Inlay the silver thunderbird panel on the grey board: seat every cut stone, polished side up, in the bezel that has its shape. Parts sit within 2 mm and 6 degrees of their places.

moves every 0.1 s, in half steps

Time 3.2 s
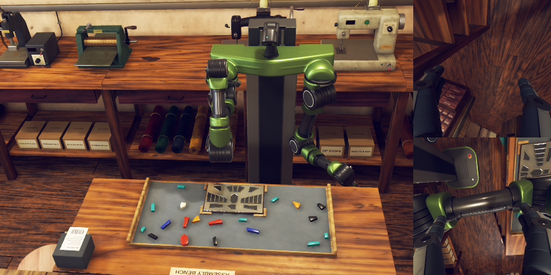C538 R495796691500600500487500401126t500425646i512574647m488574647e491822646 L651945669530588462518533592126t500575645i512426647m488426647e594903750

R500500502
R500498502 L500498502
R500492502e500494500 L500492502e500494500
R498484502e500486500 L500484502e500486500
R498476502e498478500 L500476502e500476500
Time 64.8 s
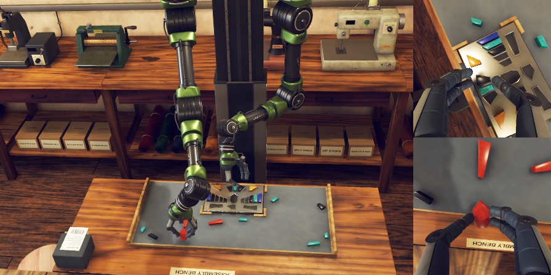C538 R452858567500600500600500509026t500477645i512520646m488520646e463773650 L510854632539591483440511421034t500526645i512475647m488475647e571798705

hold
hold
hold
hold
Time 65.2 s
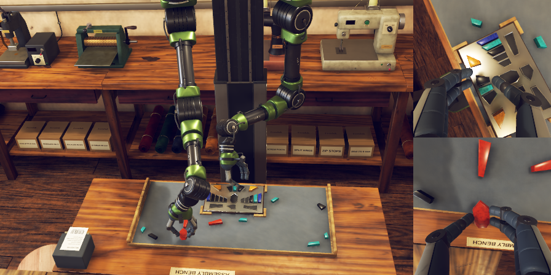C538 R452858567500600500600500509026t500477645i512520646m488520646e463773650 L510854632539591484440511421034t500526645i512475647m488475647e570798704

R512486512500502502500 L522498496500492498500t500501500i500498500m500498500
R526476520500504502500 L545500488498484498500
R544474541502506502500 L578500473498472500500
R560480562504508501500 L603498465498462500500
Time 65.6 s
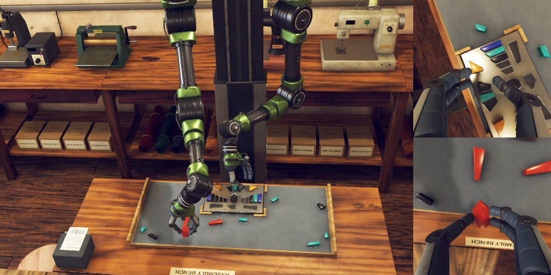C538 R455855569499600500600501507026t500477645i512520646m488520646e465776654 L516854630540591486446511417037t500527645i512474647m488473647e572798706

R576488584502508502500 L626498457500456500500
R587492596500508500500 L640498454500450500500
R592496601498508498500 L646498451500448500500
R594498603498510498500 L647498449498446498500
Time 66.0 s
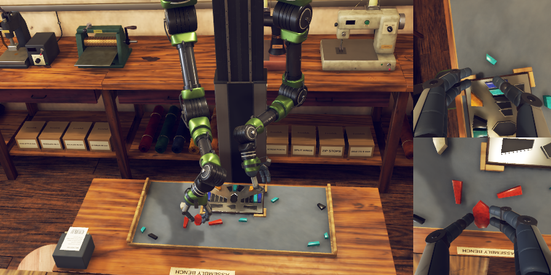C538 R468854583499600501600501502026t500477645i512520646m488520646e469785667 L537854623541591497469511405037t500527645i512473647m488473647e573797709

R594500603500510498500 L649498448498446498500
R594500603500510498500 L649498448498446498500
R594500603500510498500 L649498448500446498500
R596500602500512498500 L649498448500446498500
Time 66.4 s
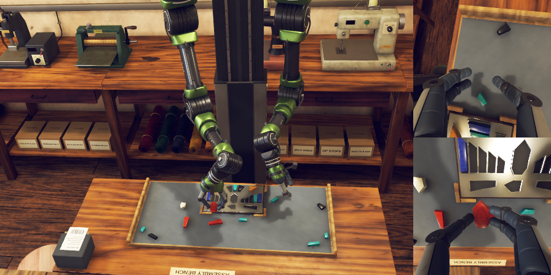C538 R483854600500600499600500497026t500477645i512520646m488520646e471791680 L561854615540591510499511401037t500527645i512473647m488473647e570798707

R597502596500510498500 L649500448500446498500
R596508590500510498500 L646506451500448498500
R580518579500508498500 L622522457499458496500
R557526567502506500500 L594536469499468496500
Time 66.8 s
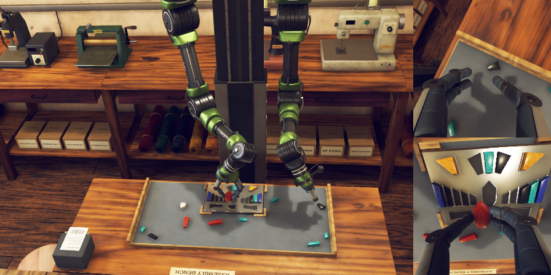C538 R499855614500600498600500491026t500477645i512520646m488520646e473793688 L584855607536591521527511404037t500527645i512473647m488473647e568797698

R531522545502504500500 L558532481500480498500
hold
R504504509
hold
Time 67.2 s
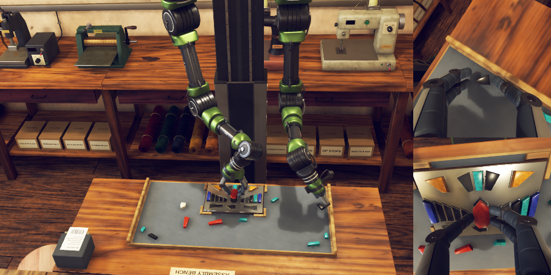C538 R503858620500600499599500489026t500477645i512520646m488520646e474793691 L591859604535591524536511407037t500527645i512473647m488473647e568797693

L498500502
hold
hold
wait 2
R498500500 L496498501
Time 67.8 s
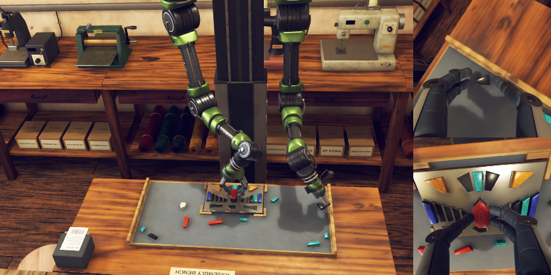C538 R503858620500600499599500489026t500477645i512520646m488520646e474793691 L591859604535591524536511407037t500527645i512473647m488473647e568797693

hold
hold
hold
R498506500 L498512502
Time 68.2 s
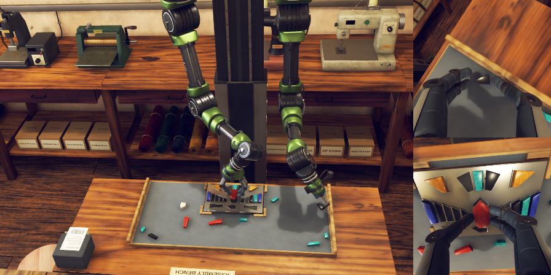C538 R503858619500600499599500489026t500477645i512520646m488520646e474793690 L591859604535591524536511407037t500527645i512473647m488473647e568797693

R496514501502502500500 L499524504500502500500
R496522501 L499534504
R498524502t500502500i500498500m500498500 L500534502t500497501i500505500m500505500
R498520502t500501500i500499500m500499500 L500530502t500496501m500506500
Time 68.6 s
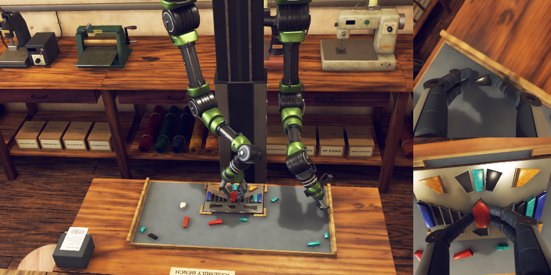C538 R502862619500600500599500489026t500477646i512521646m488520647e474793690 L591865604535591524535511407034t500526646i512475647m488475647e568797693

R498514502t500499500i500501500m500501500 L500520500t500495500i500505500
R498504502t500498500i500502500m500502500 L498510502t500498500i500501500m500501500
R498498502t500497500i500503500m500503500 Lt500496499i500503499m500503499
Rt500498500m500503500
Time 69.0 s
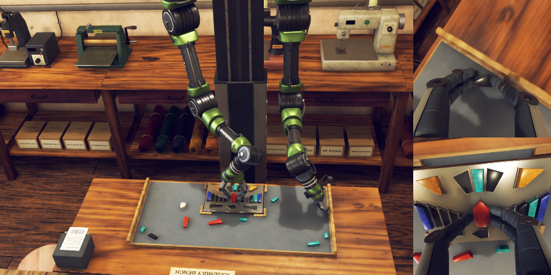C538 R502863619500600500599500489031t500475646i512523646m488522647e474793689 L591866604536591523535510407027t500523645i512479646m488478647e568797692

Ri500502500
Rm500502500
Li500501500
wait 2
R498482502 L497482505
R496464501498498500500i500501500 L494454501500496500500
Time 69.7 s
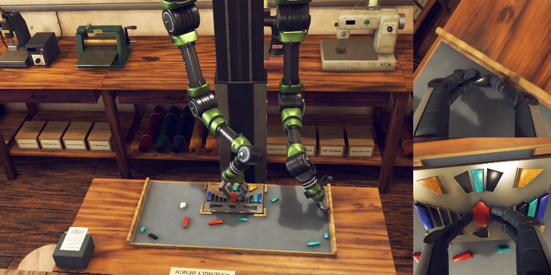C538 R502862619500600500599500489033t500474646i512524646m488525647e474793689 L591866604535591524535511407025t500522645i512481646m488479647e568797692

R478450490498492500500 L482418489496484499500m500503499
R455448478500484500500t500505500i500496500m500495500 L463398484494466499500
R426460463500474500500 L431416513498440500500
R404476451500466500500t500505500i500495500m500495500 L403448546505420503500
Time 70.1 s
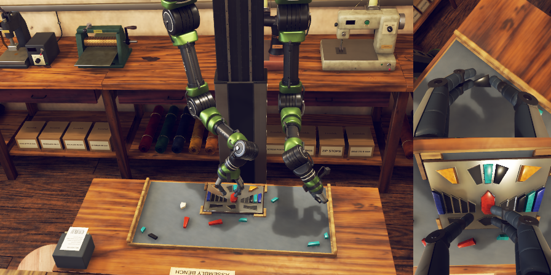C538 R497855616500600500600500496027t500477646i512522646m488522647e472794691 L586853603531591527549508413025t500522645i512481646m488478646e567797690

R390488443500460502500i500499500m500498500 L382480564503402508500
R385494440498458502500t500504499i500498499m500497499 L370494565500390510500
R383496440498458502500t500501500i500498500m500499500 L364500559493384516500
R383498440498458500500 L363502553486384521500
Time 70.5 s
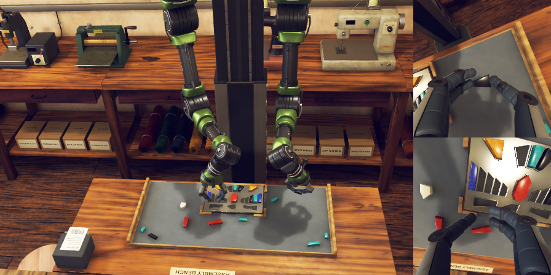C538 R479853606500600501598500518021t500481645i512519646m488519646e467794691 L565850613507592537588512453025t500522645i512481646m488478646e565796685

R383498440498456500500 L366500547477390531500
R385498440498456500500 L369500542469394540500
R385498440498456502500 L374498543470396546500
R385498438498458502500 L376498547476394549500
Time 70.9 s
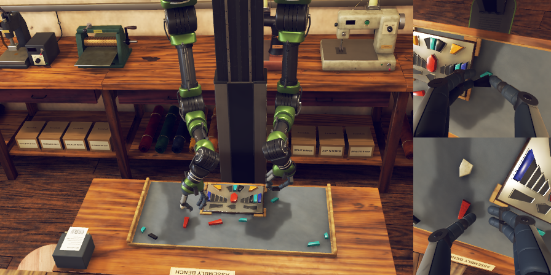C538 R460853596501600501591499542021t500481646i512518646m488519647e463794689 L543851619471595516596528507025t500522645i512481646m488478646e566797693

R383498438498458502500 L381498550491392548500
R383500438498458500500 L383500550506388544500
R385500438498458500500 L383504550523388536500
R385500438498458500500 L380508546536390528500
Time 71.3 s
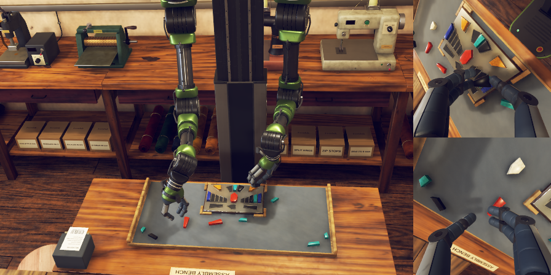C538 R442853586500600501579499562021t500481646i512518646m488519647e458792683 L523851626449585488566548557025t500522645i512481646m488478646e569798704

R387504439498458500500 L375512539550396517500
R394514444498460500500 L374518535560402507500
R415528457498468500500 L390530534562418495500
R437540469498478500500 L419540535557438488500
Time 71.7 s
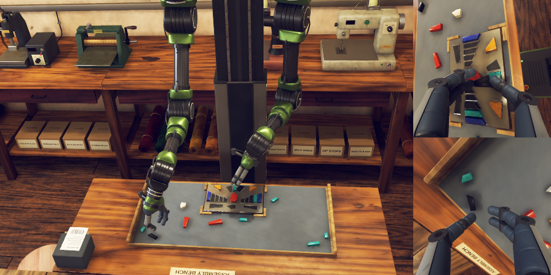C538 R424856576500600501563499578021t500481646i512518646m488519647e451788674 L504854631452587485521528594025t500522645i512481646m488478646e567798700

R465534484 L452532527539462489500
L477518518521480494500
R498506500498498500500
hold
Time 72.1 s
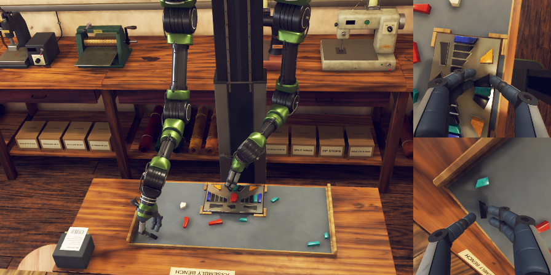C538 R420860574500600500559499581021t500481646i512518646m488519647e449787671 L498858635459591492506511599025t500522645i512481646m488478646e564797696

hold
hold
R500498502
hold
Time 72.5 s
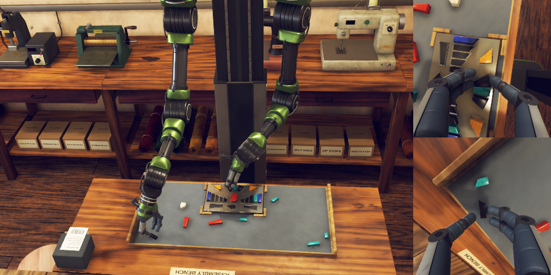C538 R420860574500600500559500581021t500481646i512518646m488519647e449787671 L498858635459591492506511599025t500522645i512481646m488478646e564797696

L502500500
hold
hold
hold
R502510502 L502508502
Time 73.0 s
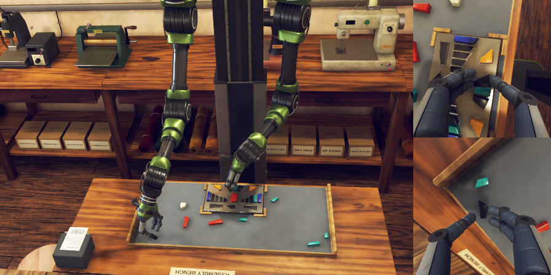C538 R420860574500600500559500581021t500481646i512518646m488519647e449787671 L498858635459591492506511599025t500522645i512481646m488478646e564797695

R504520501498500502500 L502516502500500502500
R504530501 L502522502
R504532501t500504500i500496500m500496500 L502524502
R502526502t500505500m500495500 L502520502t500499500m500501500
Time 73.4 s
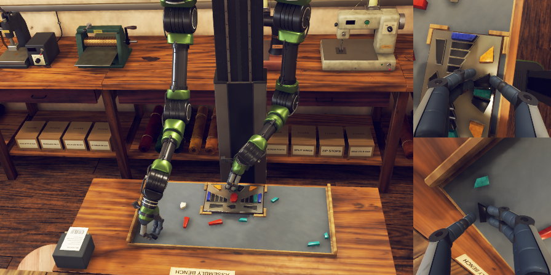C538 R420865574499600500559501581018t500482646i512517646m488517647e449786670 L498862634458590493506511599025t500522645i512481646m488478646e564797695

R502518502t500505500i500495500m500495500 L502514502t500501500i500499500m500499500
Rt500504500i500495500m500495500 Lt500502500i500497500m500498500
Rt500503499i500498499m500497499 Lt500503500i500496500m500496500
L500502502m500497500
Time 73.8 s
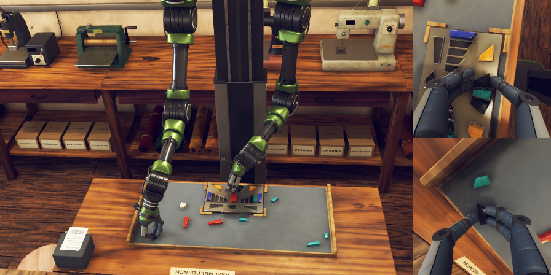C538 R420866574499600499559501581011t500486646i512513646m488514647e449786670 L498863635458590492506511599030t500524645i512478646m488476647e564797695

Rt500504498i500498499m500496499 Lt500502500i500497500m500499500
hold
Lt500501500
hold
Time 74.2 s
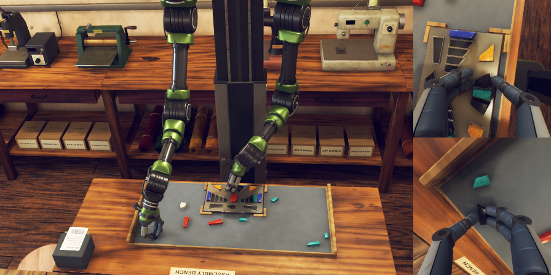C538 R420866574499600499559501581010t500486645i512514646m488514647e449786670 L498863634458590493506511599032t500525645i512476646m488475647e564797695

Lt500502500
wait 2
L501500504
hold
Lt500501501
hold
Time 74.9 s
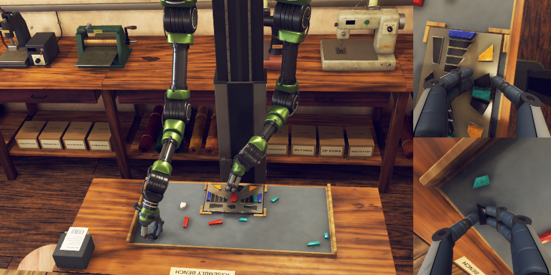C538 R420866574499600499559501581010t500486645i512514646m488514647e449786670 L498863635458590493506511599033t500526645i512476646m488475647e564797695

hold
R500486502 L502478500
R501468504 L509456492500496500500
R510444510500504500500 L533442468499480506500
R524430520500512500500 L563446442498462513500t500504500i500495501m500496500
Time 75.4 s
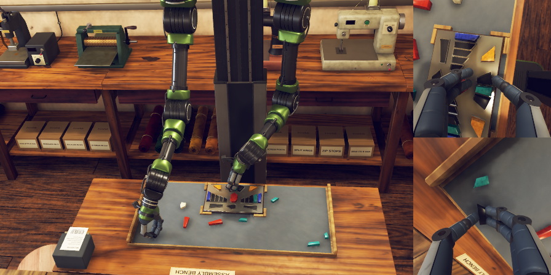C538 R421863574499600499559501581010t500486645i512514646m488514647e449787671 L499858633458590491503511599034t500527646i512476646m488475647e564797696

R552436539500524500500 L590462416497446517500t500510500i500489501m500490500
R575452555500536500500 L606480399493436520500
R594472568500544500500 L612492392491430520500i500493500
R599486573500548500500 L614498388489426520500
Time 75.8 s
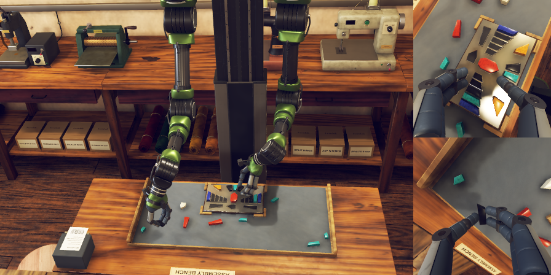C538 R431854581499600499571501570010t500486645i512514646m488514647e454791680 L514853618454585475470511595052t500536646i512466647m488466647e567798698

R601494575500550500500 L616500387487426519500
R601498575500550500500 L613502386485426517500
R602500577502550500500 L613502386482426513500
R602500577502550500500 L613502386482426513500
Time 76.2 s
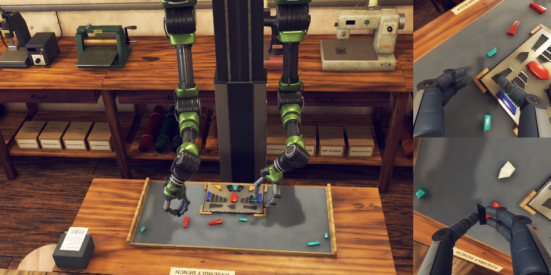C538 R447854593499600499588501547010t500486645i512514646m488514647e460794689 L533853598461578451433512574054t500536646i512465647m488465647e568798698

R604500577502550500500 L611502386480426512500
R604500577500550500500 L611500386479426510500
R604500577500550500500 L611500386479426506500
R602500577500550500500 L609500386476426504500
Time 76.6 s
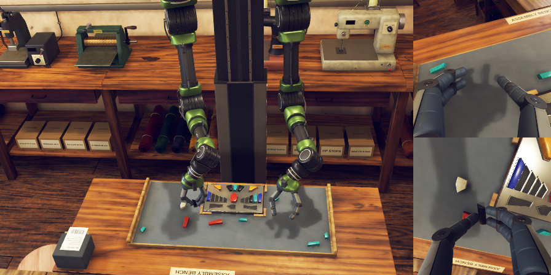C538 R464854605499600499598501521010t500486645i512514646m488514647e463795694 L551854579480570431409513540054t500536646i512465647m488465647e569797695

R599502575502550498500 L607504385476426502500
R594506570502548498500 L604512389478428500500
R580516561502540498500 L587530407482440499500
R564526549502532500500 L564544429486454499500
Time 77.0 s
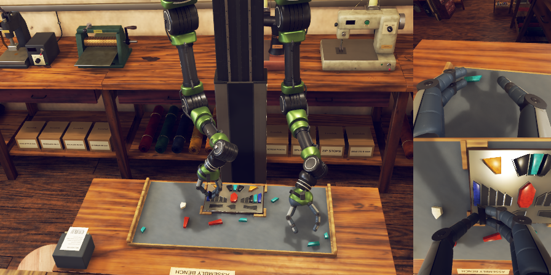C538 R479855617499600499600501495010t500486645i512514646m488514647e466796697 L569855561508561422401514500054t500536646i512465647m488465647e571796688

R540522531 L539538456489472498500
hold
L505508495
R501500504
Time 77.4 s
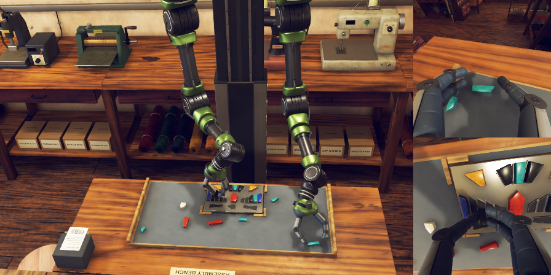C538 R485858620498600500599501486010t500486645i512514646m488514647e467796697 L574860555518558421402515488054t500536646i512465647m488465647e571795683

hold
hold
hold
L498498500
L496498501
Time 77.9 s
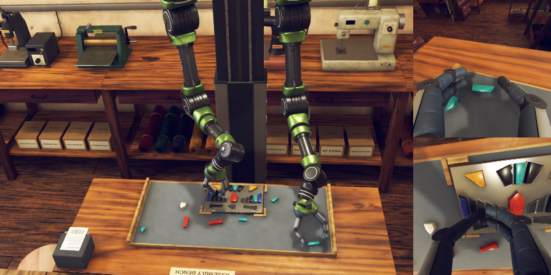C538 R485858620499600500599501486010t500486645i512514646m488514647e467796697 L574861555519558421402515488054t500536646i512465647m488465647e571795682

hold
hold
hold
hold
R498508502500502498500 L499508504
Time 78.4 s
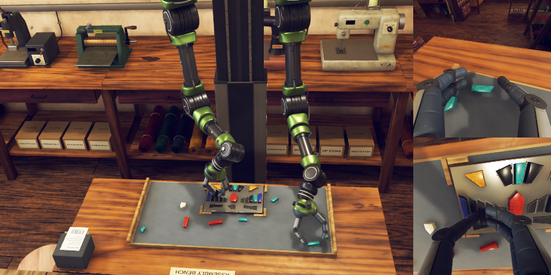C538 R485858620499600500599501486010t500486645i512514646m488514647e467796697 L574860555519558420402515488054t500536646i512465647m488465647e571795682

R496516503502504498500 L499518504500498498500
R496522503 L499528504
R498524502500502498500t500502500 L499532504t500495500i500504500m500504500
R498520500t500501500i500499500m500499500 L498526502500500500500i500505500m500505500
